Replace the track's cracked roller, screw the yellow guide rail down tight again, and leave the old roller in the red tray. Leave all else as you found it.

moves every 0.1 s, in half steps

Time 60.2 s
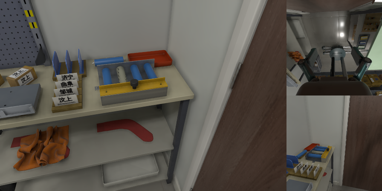C540 R563573243500600500524500403096e540522235

hold
B500504500
B500514500
B500527500
B500540500
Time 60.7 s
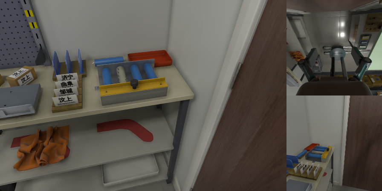C540 R562573250500600500524500403096e539522241

B500551500
B500558499
B499562499
B499563499
B500560500
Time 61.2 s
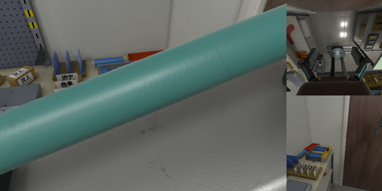C540 R554572278500600500524500403096e532522270

B500554500
B500546500
B500535500
B499522500
hold
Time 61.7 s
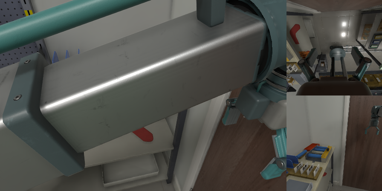C540 R549573300500600500524500403096e526522292

hold
hold
hold
hold
hold
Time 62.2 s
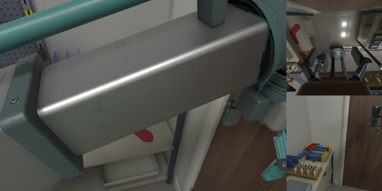C540 R549573299500600500524500403096e526522292

hold
R490506519500510500500
R479510538500520500500
R466518562500532500500
R457522577500540500500
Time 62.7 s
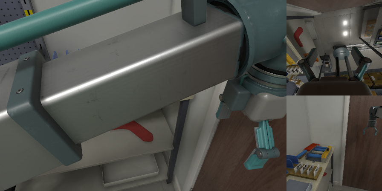C540 R545575306500600500512500401096e523523296

R452524586500546500500
R452524589500548500500
R450526591500548500500
R452526589500548500500
R452526589500548500500
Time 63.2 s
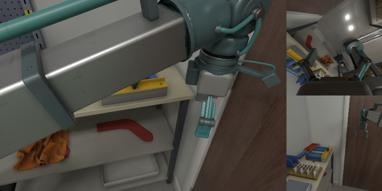C540 R535580325500600499476499403096e514528313

R452526589502548499500
R450524591503548500500
R450524591503548500500
R452526589501548502500
R452526589500548500500
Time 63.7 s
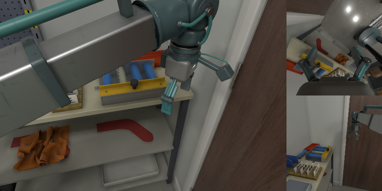C540 R524586345500600500444500417096e505533329

R450526591500548500500
R450524591500548500500
R452526589500548500500
R452526589501548502500
R452526589501548502500
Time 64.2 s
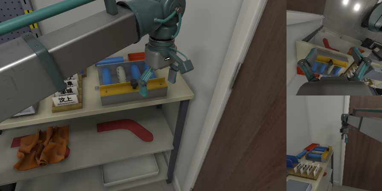C540 R514591364500600499418500443096e496537346

R450524591503548500500
R452524589502548499500
R450526591500548500500
R450526591500548500500
R452526589500548500500
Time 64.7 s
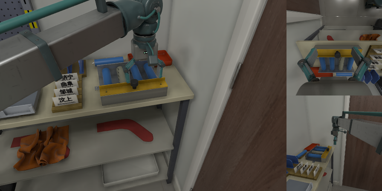C540 R505596382500600500404500472096e488542364

R451524588500548500500
R454524585501546502500
R459520573501540502500
R469516557500530500500
R481510534500518500500
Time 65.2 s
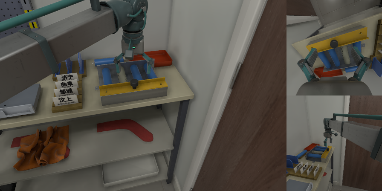C540 R495601399500600499400500504096e480546379

hold
hold
hold
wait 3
R503516500502500499460
R506532501502500499460
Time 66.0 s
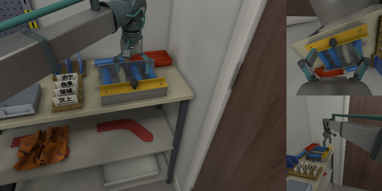C540 R494602400500600500400500506096e479547381

R507544499500500500460
R506544501500500500460
R503540500500500500460
R500534500500500500471
R500522500
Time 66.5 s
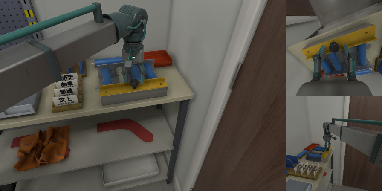C540 R495611400500600500400500507044e480555381

R500512500
hold
hold
R500500500500500500476
hold
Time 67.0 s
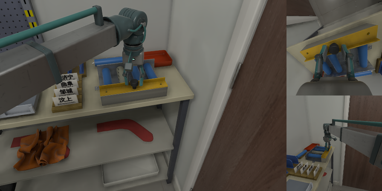C540 R495612400500600500400500507039e480556381

hold
hold
hold
hold
hold
hold
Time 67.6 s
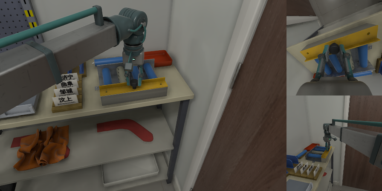C540 R495612400500600500400500507029e480556381

R500500500500454500500
R500500500500408500500
R500500500500374500500
R500500500500364500500
R500500500500362500500
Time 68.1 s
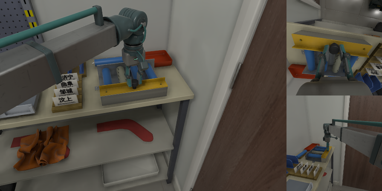C540 R495612400500600500415500448029e480556381

R500500500500360500500
R500500500500360500500
R500500500500360500500
R500500500500360500500
R500500500500360500500
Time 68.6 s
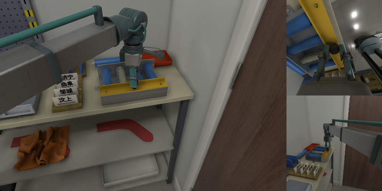C540 R495612400500600500501500400029e480556381

R500500500500360500500
R500500500500360500500
R500500500500360500500
R500500500500360500500
R500500500500360500500
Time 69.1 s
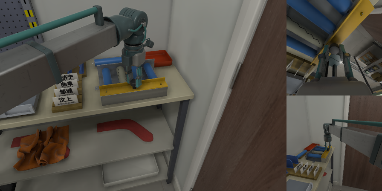C540 R495612400500600500587500450029e480556381

R500500500500362500500
R500500500500362500500
R500500500502360499500
R500500500502360499500
R500500500502360499500
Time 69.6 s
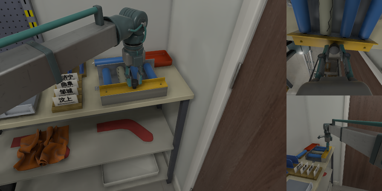C540 R495612400500600500588500548029e480556381

R500500500502360499500
R500500500502360499500
R500500500502360499500
R500500500502360499500
R500500500502360499500
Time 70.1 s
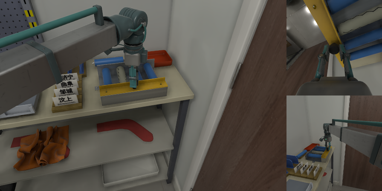C540 R495612400500600500503500600029e480556381

R500500500502368499500
R500500500500402500500
R500500500500444500510
R500500500500476500509
hold
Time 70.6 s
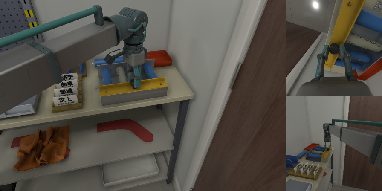C540 R495612400500600500442500582038e480556381

hold
hold
hold
R500500500500546500500
R500500500500590500500
R500500500501624502500
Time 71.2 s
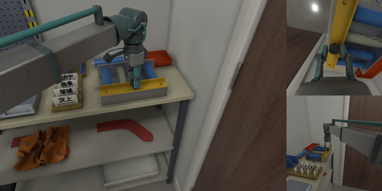C540 R495612400500600500460500592038e480556381

R500500500500632500500
R500500500500634500500
R500500500500636500500
R500500500500636500500
R500500500500636500500
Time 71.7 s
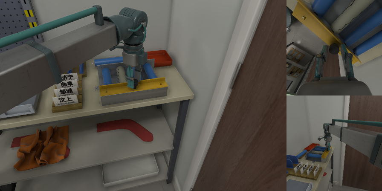C540 R495612400500600500555500584038e480556380

R500500500500636500500
R500500500500636500500
R500500500500636500500
R500500500500636500500
R500500500500636500500
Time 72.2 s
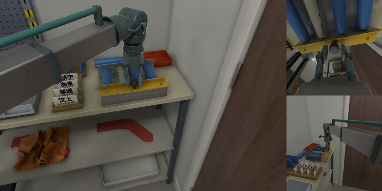C540 R495612400500600500600500498038e480556380

R500500500501634502500
R500500500501634502500
R500500500501636502500
R500500500500636500500
R500500500500636500500
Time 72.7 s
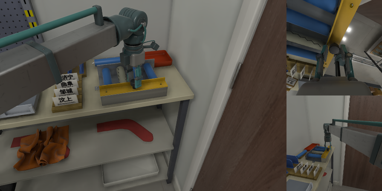C540 R495612400500600501553501415038e480556380

R500500500500636500500
R500500500500636500500
R500500500501636502500
R500500500501636502500
R500500500501636502500
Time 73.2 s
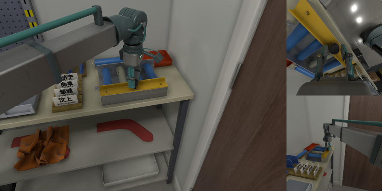C540 R495612400500600501456501410038e480556380

R500500500498636501500
R500500500498636501500
R500500500500634500500
R500500500500634500500
R500500500500628500487
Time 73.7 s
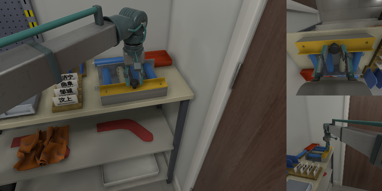C540 R495612400500600500401500488038e480556381

R500500500500596500500
R500500500500548500500
R500500500500478500500
R500500500500420500500
R500500500500384500500
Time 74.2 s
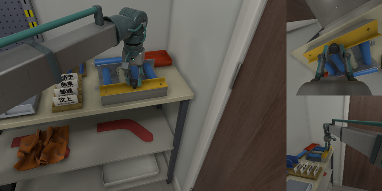C540 R495612400500600500401500510030e480556381

R500500500500370500492
R500500500500366500500
R500500500500364500500
R500500500500364500500
R500500500500364500500
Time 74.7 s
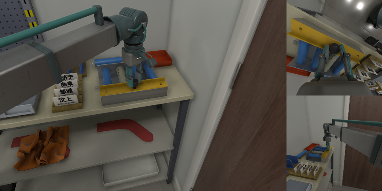C540 R495612400500600500436500423030e480556381

R500500500500364500500
R500500500500364500500
R500500500502364499500
R500500500502364499500
R500500500500364500500
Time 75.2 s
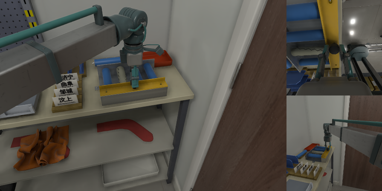C540 R495612400500600500531500405030e480556381

R500500500500364500500
R500500500500364500500
R500500500500364500500
R500500500500364500500
R500500500500364500500
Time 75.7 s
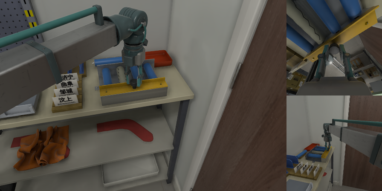C540 R495612400500600500597500475030e480556381

R500500500500364500500
R500500500500364500500
R500500500500364500500
R500500500500364500500
R500500500500364500500
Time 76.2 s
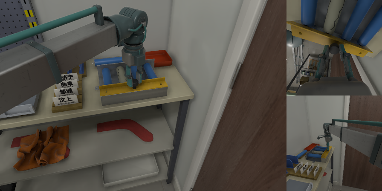C540 R495612400500600500573500568030e480556381

R500500500502364499500
R500498500502364499500
R500498500502364499500
R500498500502364499500
R500498500502372499500
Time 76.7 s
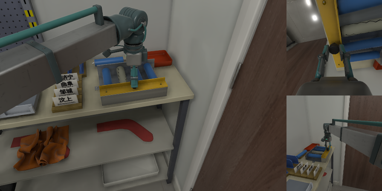C540 R495612400500600500482500598030e480556381

R500498500500406500500
R500500500500444500510
R500500500500476500508
hold
hold
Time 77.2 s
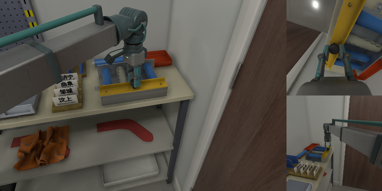C540 R495612400500600500442500581030e480556381

hold
hold
hold
hold
R500500500500544500500
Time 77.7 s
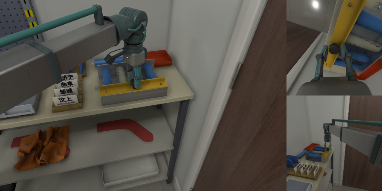C540 R495612400500600500442500582038e480556381

R500500500500590500500
R500500500500624500500
R500500500500632500500
R500500500500634500500
R500500500500636500500
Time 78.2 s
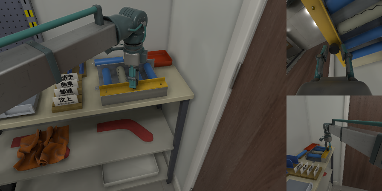C540 R495612400500600500527500596038e480556381

R500500500500636500500
R500500500500636500500
R500500500500636500500
R500500500501636502500
R500500500501636502500
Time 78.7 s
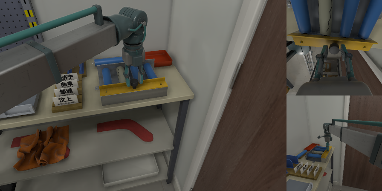C540 R495612400500600500596500528038e480556381

R500500500500636500500
R500500500500636500500
R500500500500636500500
R500500500500634500500
R500500500501634502500
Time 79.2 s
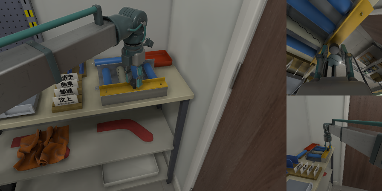C540 R495612400500600500576500435038e480556380

R500500500501636502500
R500500500501636502500
R500500500498636501500
R500500500498636501500
R500500500500636500500
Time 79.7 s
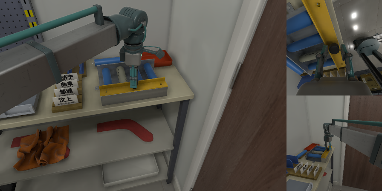C540 R495612400500600500485500401038e480556381

R500500500500636500500
R500500500500636500500
R500500500500636500500
R500500500500636500500
R500500500500636500500
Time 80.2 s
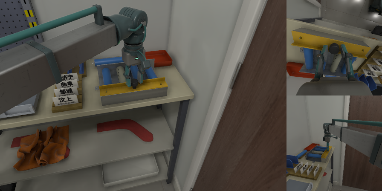C540 R495612400500600500409500460038e480556381

R500500500500634500500
R500500500500628500487
R500500500500594500500
R500500500500548500500
R500500500500478500500
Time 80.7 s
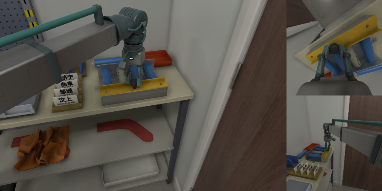C540 R495612400500600500404500527031e480556381

R500500500500420500500
R500500500500384500500
R500500500500370500492
R500500500500366500500
R500500500500364500500
